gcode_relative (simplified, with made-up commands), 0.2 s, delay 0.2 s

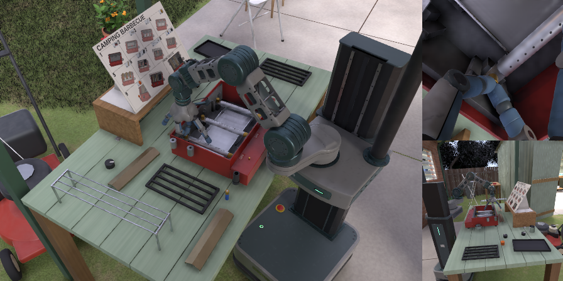R 271 -467 94, 0 1 -100, 97 25 0, 0, tips 0 -8 156, 109 0 150, 0 4 155, -105 0 152. Base. Camera 961 380 1167, -49 -50 -72, -71 71 -1

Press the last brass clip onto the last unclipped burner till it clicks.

G91 G1 X0.4 Y-0.1 Z13.3
M100 (thumb) 0.0 1.1 -1.0
M100 (index) -2.0 0.0 1.0
M100 (middle) 0.0 -0.9 -1.0
M100 (ring) 1.3 0.0 0.6
